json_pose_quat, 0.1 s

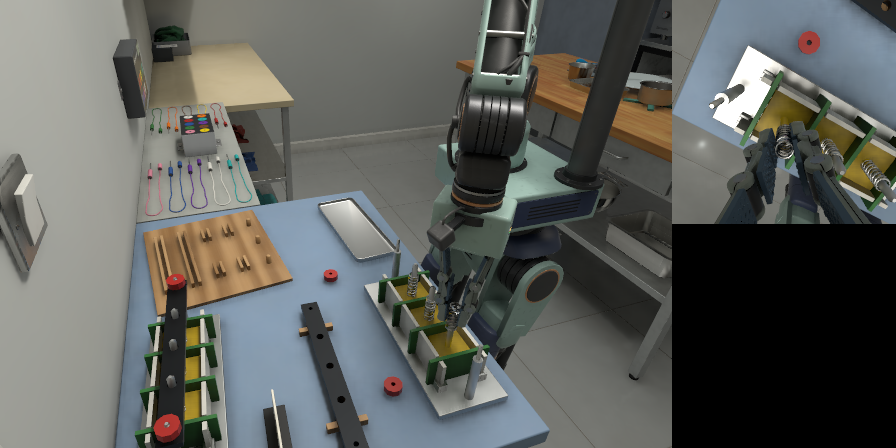R 297 334 125, 1 1 -100, 71 -70 0, 16. Base. Camera 615 760 586, -25 -81 -53, -96 30 1
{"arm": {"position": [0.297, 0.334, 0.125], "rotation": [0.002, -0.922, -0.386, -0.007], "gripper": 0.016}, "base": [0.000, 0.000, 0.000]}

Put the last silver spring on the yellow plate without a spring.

{"arm": {"position": [0.297, 0.334, 0.106], "rotation": [0.003, -0.922, -0.386, -0.009], "gripper": 0.013}}
